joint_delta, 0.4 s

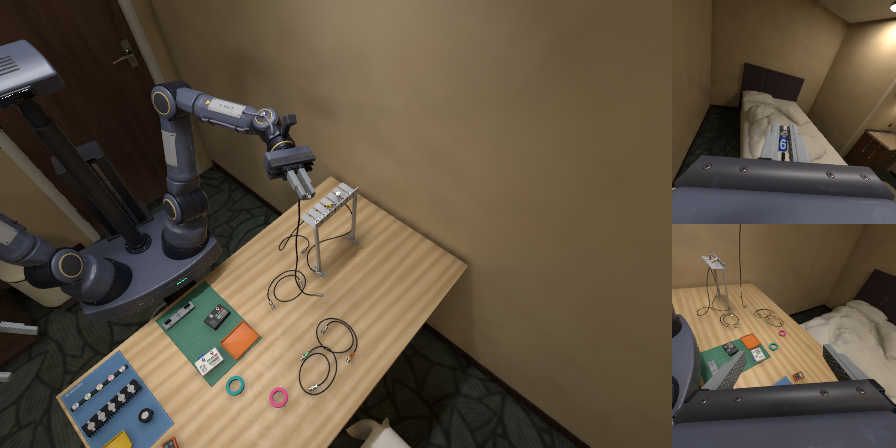R joints 36 -12 -7 114 48 82 47, 341 -281 450, 51 74 -43, 86 -42 29, 110. L joints 11 -10 -14 88 -127 -38 -62, 496 411 654, 98 -17 -14, -13 -97 22, 12. Torso joints 582. Base. Camera 976 138 1271, -48 35 -80, 60 80 -1

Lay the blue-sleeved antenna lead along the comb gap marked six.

R500499500500500500501500 L530317522659507496467488 B500500500
